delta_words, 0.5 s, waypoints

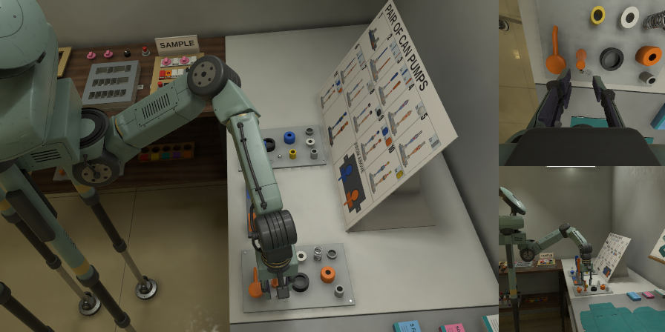R -1 976 449, 0 100 0, 99 0 13, 38. Base. Camera 1053, -5 77 64, 100 7 0

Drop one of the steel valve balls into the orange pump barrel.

R down 50 away 1 tipaway 0 close 14
